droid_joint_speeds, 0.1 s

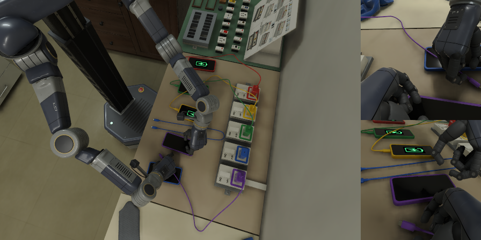R joints 28 66 -86 24 119 -84 -76, 541 -210 14, -39 14 -91, 32 95 1, 11, tips 18 29 106, 18 65 108, 7 44 74, -10 40 66, -22 39 60. L joints -13 59 -21 30 49 -69 -17, 589 -93 51, -41 -20 -89, -71 68 18, 11, tips 17 -29 106, 18 -65 108, 7 -44 74, -10 -41 66, -21 -39 59. Torso joints 579. Base. Camera 727 -267 920, -24 27 -93, 81 59 -4

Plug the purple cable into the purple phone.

[0.35, -0.03, -0.37, 0.68, 0.23, 0.39, 0.14, 0.89, 0.000, 0.000, 0.000, 0.000, 0.000, 0.000, 0.000, 0.000, 0.000, 0.000, 0.000, 0.000, 0.000, 0.000, 0.000, 0.01, 0.01, 0.00, 0.01, 0.00, -0.02, 0.01, 0.89, 0.000, 0.000, 0.000, 0.000, 0.000, 0.000, 0.000, 0.000, 0.000, 0.000, 0.000, 0.000, 0.000, 0.000, 0.000, -0.011, 0.000, 0.000, 0.00]
